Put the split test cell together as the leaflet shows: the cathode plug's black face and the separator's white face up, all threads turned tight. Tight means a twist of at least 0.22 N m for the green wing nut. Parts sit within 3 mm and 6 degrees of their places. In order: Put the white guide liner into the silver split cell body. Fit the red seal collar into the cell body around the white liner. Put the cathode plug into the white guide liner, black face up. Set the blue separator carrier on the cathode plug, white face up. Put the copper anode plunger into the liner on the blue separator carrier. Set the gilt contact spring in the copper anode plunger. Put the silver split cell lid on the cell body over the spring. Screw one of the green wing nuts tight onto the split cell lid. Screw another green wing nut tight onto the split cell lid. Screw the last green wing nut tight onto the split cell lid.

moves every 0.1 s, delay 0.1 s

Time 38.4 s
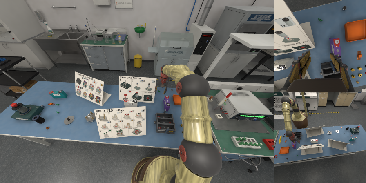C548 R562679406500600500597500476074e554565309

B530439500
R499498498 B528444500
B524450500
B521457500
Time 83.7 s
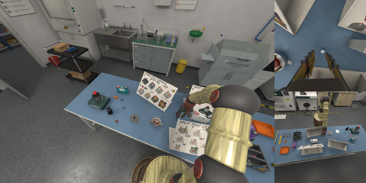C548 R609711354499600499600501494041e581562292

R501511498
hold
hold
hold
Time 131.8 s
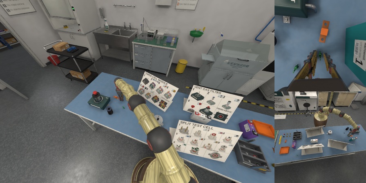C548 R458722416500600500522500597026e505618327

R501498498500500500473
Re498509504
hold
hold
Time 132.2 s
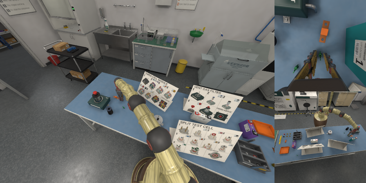C548 R458722416500600500522500597026e505618327

hold
hold
hold
hold
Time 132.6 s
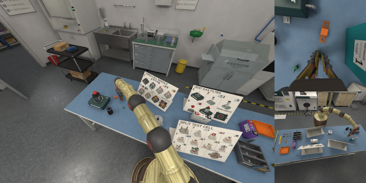C548 R458722416500600500522500597006e504618328

hold
hold
hold
hold
R504487496500498500500
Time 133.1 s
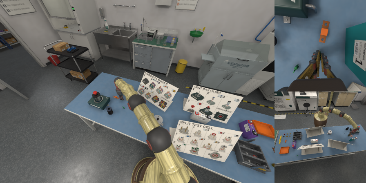C548 R458722417500600500522500597003e504618328

R508476492500496500500
R517464485501493501500
R528462475500491500500
R536463468500489500500
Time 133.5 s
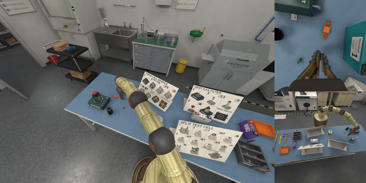C548 R462713412500600501516499599003e507607325

R540468464499488499500
R542475462499488499500
R543477462499488499500
R544479461499489499500
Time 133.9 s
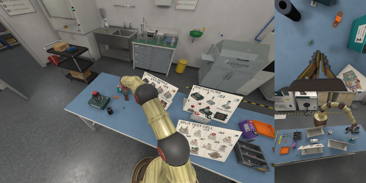C548 R478702399500600501500499600003e515583316

R544479460499489499500
R545480460498488499500
R544480460498488500500
R545481461499488500500
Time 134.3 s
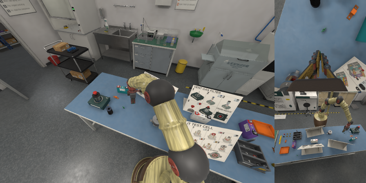C548 R495694384500600501484499599003e526566304

R545482461499489499500
R545483460499488499500
R545484461499488499500
R546486460499488499500
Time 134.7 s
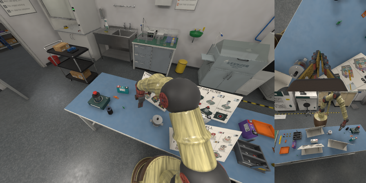C548 R512688369499600501468499595003e536554291

R547489461499489499500
R546494460499489499500
R546501461499488499500
R542512464499489499500e514493489
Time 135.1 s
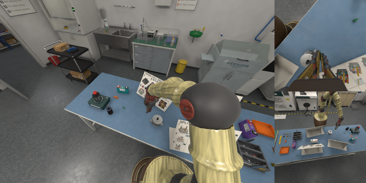C548 R530685354499600501454499589003e544546278

R536522469499490499500
R524525479500492499500
R513522489500494499500
R505512496
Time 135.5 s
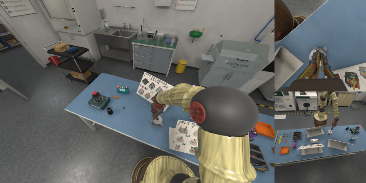C548 R542694343500600500442500582003e549545275

R502504498500499500500
hold
R501498498
hold
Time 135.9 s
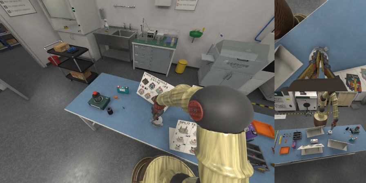C548 R543697343500600500441500581003e550546276

hold
R501501502
R502504505
R502506505
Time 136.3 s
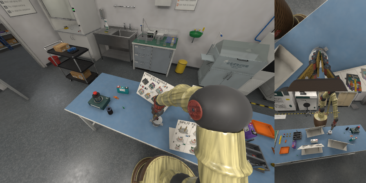C548 R543697344500600500441500581003e549547277

R502506503
R501505500
R501504499
hold
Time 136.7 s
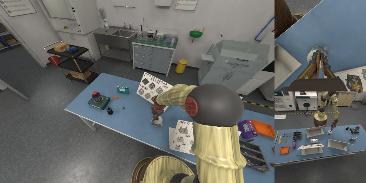C548 R544700345500600500441500581003e549549279

hold
hold
R500500499
R500501499
R500502499
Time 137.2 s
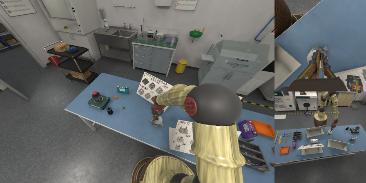C548 R543701345500600500441500581003e549549280

R501502499
R501503499
R501504499
hold
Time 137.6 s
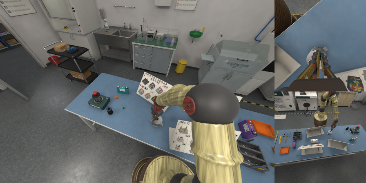C548 R543702345500600500441500581003e549550281

hold
R501499499
hold
hold
R501499499500521500500
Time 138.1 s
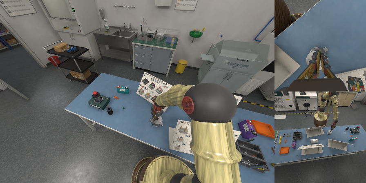C548 R543703345500600500441500581003e549550282

R501499499500543500500
R501499499500556500500
R501499499500557500500
R501499498500556500500
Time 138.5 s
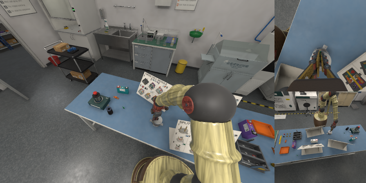C548 R543703345500600500494500600003e549550282

R501499498501556500500
R501499498501557501500
R501499498500557501500
R501499498500557501500
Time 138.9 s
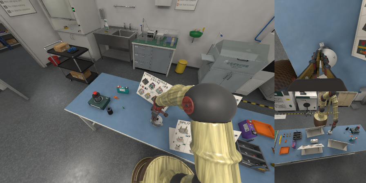C548 R543703345500600500566500575003e549550282

R501499497500557501500
R501499497500557500500
R501499497500556501500
R500499497501556500500
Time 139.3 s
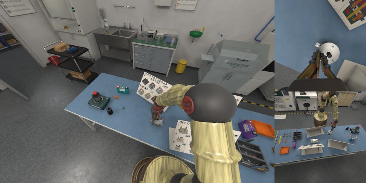C548 R543703345500600500600500507003e549550282

R500499497501557500500
R500499497500557500500
R500499497500557501500
R499499497501556501500
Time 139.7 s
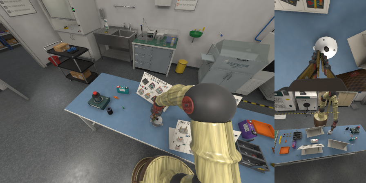C548 R543703345500600500576500434003e549550282

R499499497501556501500
R499498498500557501500
R499498498500557501500
R499498498500557501500
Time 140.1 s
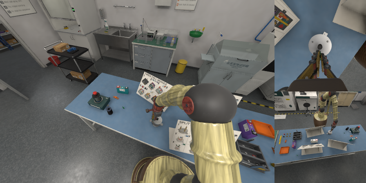C548 R543704345500600500507500400003e549550282

R499498498500556501500
R499498499500556501500
R499498499501557501500
R499498499501557501500
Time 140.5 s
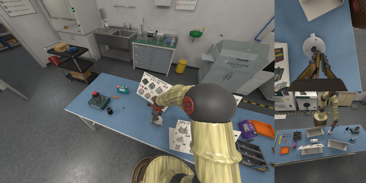C548 R543704345500600500435500424003e549550282

R499498499501553501510
R499498499500535501506
hold
hold
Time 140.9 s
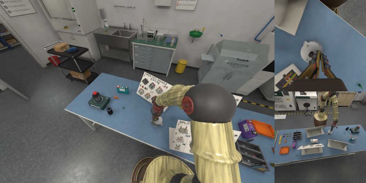C548 R543704345500600499403500474004e549551282

hold
hold
hold
hold
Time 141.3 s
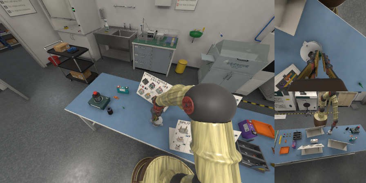C548 R543703345500600500403500474012e549550282

R501497499501500500507
R501492499
R501488499500497500500
R501490499500479500500
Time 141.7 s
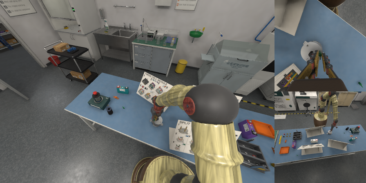C548 R543702345500600500403500474012e549550281

R501495500500458500500
R500498499500446500500
R500498500500444500500
R501498499500444500500
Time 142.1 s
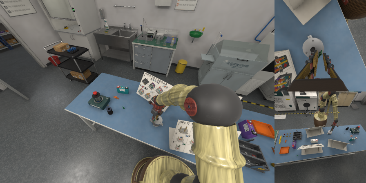C548 R543700345500600500432500426019e549549280

R501498499500444500500
R501499498500444500500
R501499498500444500500
R501499499500444499500
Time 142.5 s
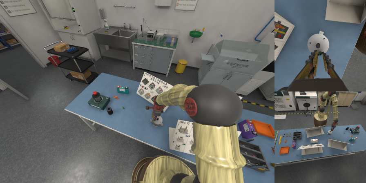C548 R543701345500600500503500400019e549549280

R501498499500444499500
R500498499500444500500
R501498498500444500500
R501498499500444500500
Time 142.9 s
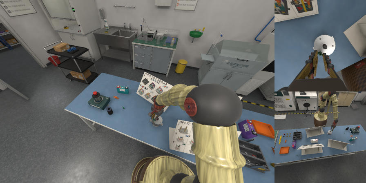C548 R543700345500600500572500431019e549549280

R501499499500446500500
R500503499500461500500
R501507499500479500481
R501507499500492500500
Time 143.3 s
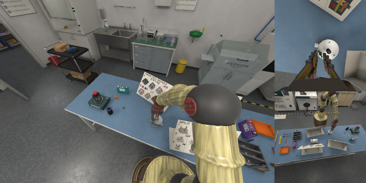C548 R543701345500600500599500484019e549549280

R501504499500498500500
R500501498500504500500
R500499498500511500500
R501499498500527500500
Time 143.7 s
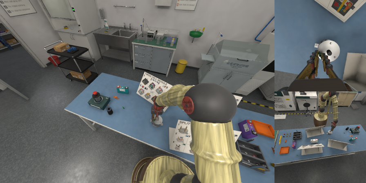C548 R543703345500600500599500488009e549550282

R501498498500544500500
R500498499500554500500
R500498499501557500500
R500498498501557501500
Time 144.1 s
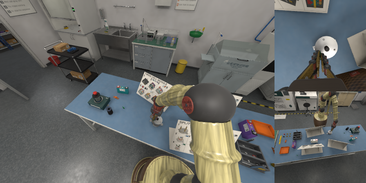C548 R543704345500600499575499434003e549551282

R500498498501556501500
R500498499500556500500
R500498499500556500500
R500498498500556500500
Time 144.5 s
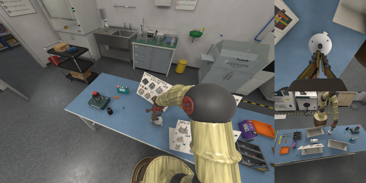C548 R543704345500600500507500400003e549551282

R500498498501556500500
R500498498501557500500
R500498498500557501500
R500498499500556501500
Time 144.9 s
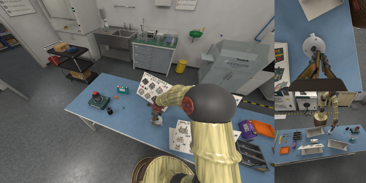C548 R543704345501600500435501424003e549551282

R500498498500553501500
R500498498501535500500
hold
hold
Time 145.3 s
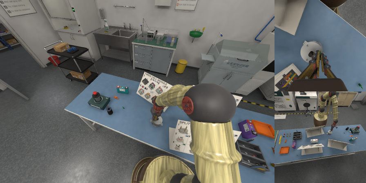C548 R543704345500600500403500474003e549551282

R500498498500500501500
hold
hold
hold
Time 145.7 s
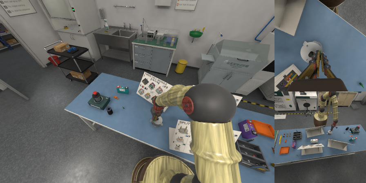C548 R543704345500600500403500475003e549551282

R500498498500499500510
R500497498500499500506
hold
hold
R501498499
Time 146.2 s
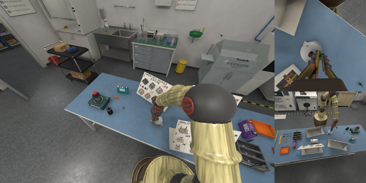C548 R543703345500600500403500474011e549551282

hold
hold
hold
R501495499500500500507
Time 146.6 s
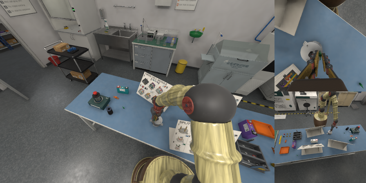C548 R543703345500600500403500474012e549551282

R501490499
R500488499500488500500
R500492498500466500500
R501497498500447500500
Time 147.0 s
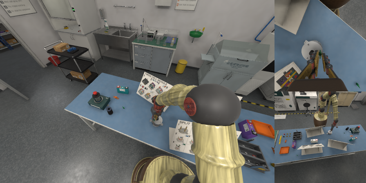C548 R543701345500600500407500464012e549549280

R501499499500440500500
R501499499500440500500
R501498499500440500500
R501498499500439500500
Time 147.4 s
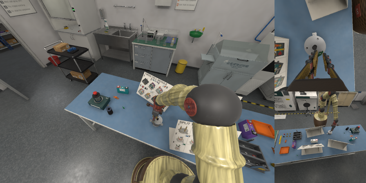C548 R543701345500600500462500408019e549549280

R501498499500439500500
R500499499500439500500
R500499499500440500500
R501499499500440500500
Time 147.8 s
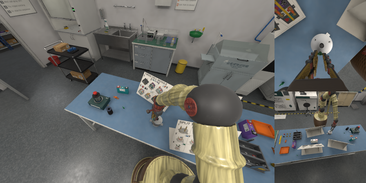C548 R543701345500600500544500410019e549549280

R501498499500440500500
R501498498500439499500
R501498499500439499500
R501498499500439500500
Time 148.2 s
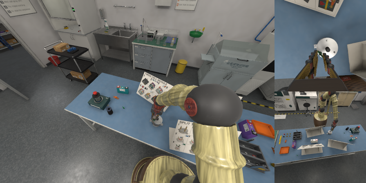C548 R543701345500600500596500472019e549549280

R501498499499440500500
R501499499500440500500
R500499499500439500500
R500498498500439500500
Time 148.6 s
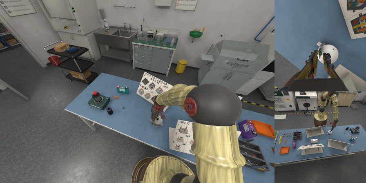C548 R543701345500600500585500552019e549549280

R500498498500439499500
R501498499500440499500
R501499499500440500500
R501498499500440500500
